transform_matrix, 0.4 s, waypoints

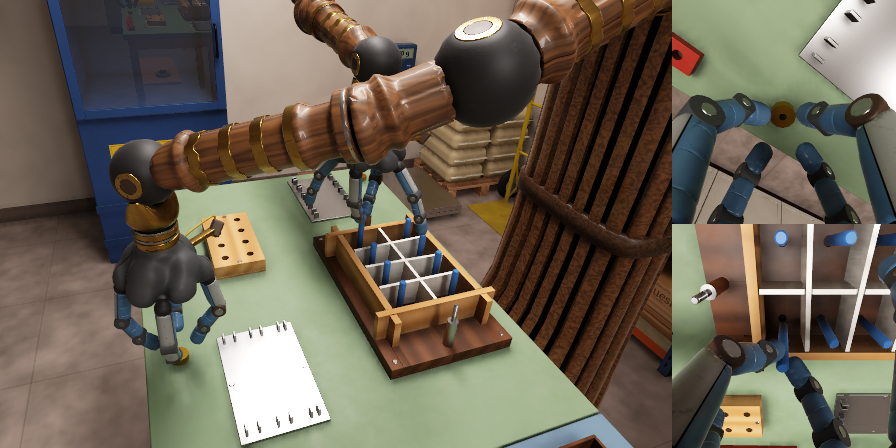R 472 -16 987, 0 0 -100, 71 71 0, 5, tips 0 -12 179, 115 0 177, 0 13 179, -115 0 178. L 842 126 906, -1 0 -100, -99 13 1, 41, tips 0 30 179, 31 0 179, 0 -31 179, -31 0 179. Base. Camera 829 722 1475, -32 -78 -53, -94 35 5
right matrix: -0.708 0.707 -0.005 0.472 0.707 0.708 0.001 -0.016 0.004 -0.003 -1.000 0.987; gripper: 0.005; thumb: 0.000 -0.012 0.179; index: 0.115 0.000 0.177; middle: 0.000 0.013 0.179; ring: -0.115 0.000 0.178
left matrix: -0.127 -0.992 -0.008 0.842 -0.992 0.127 0.003 0.126 -0.002 0.009 -1.000 0.906; gripper: 0.041; thumb: 0.000 0.030 0.179; index: 0.031 0.000 0.179; middle: 0.000 -0.031 0.179; ring: -0.031 0.000 0.179
base: 0.000 0.000 0.000

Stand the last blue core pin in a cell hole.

right matrix: -0.707 0.707 -0.004 0.472 0.707 0.707 0.001 -0.017 0.004 -0.002 -1.000 0.966; gripper: 0.000; thumb: 0.000 0.002 0.170; middle: 0.000 -0.009 0.165; ring: -0.114 0.000 0.178
left matrix: -0.127 -0.992 -0.008 0.843 -0.992 0.127 0.002 0.126 0.000 0.008 -1.000 0.906; ring: -0.030 0.000 0.179
